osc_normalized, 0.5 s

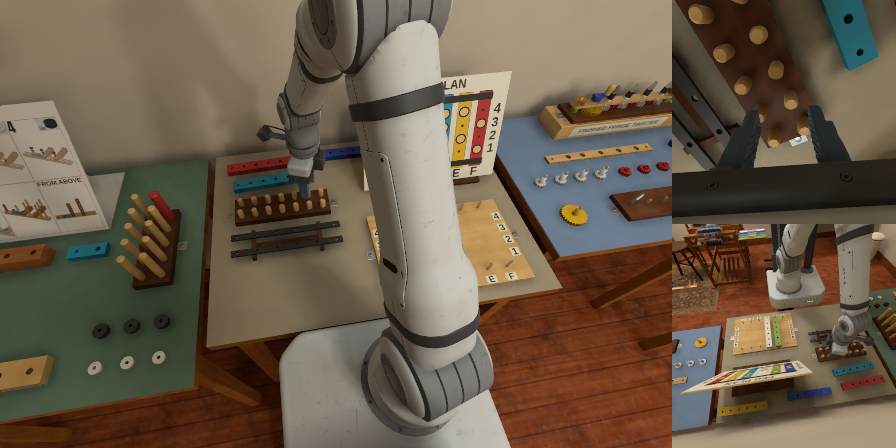R 521 122 57, 0 0 -100, 94 -34 0, 42. Base. Camera -6 139 675, 55 -9 -83, -16 -99 0

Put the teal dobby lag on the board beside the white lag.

[0.358, 0.476, 0.010, 0.004, -0.007, 0.526, 0.24, 0.000, 0.000, 0.000]
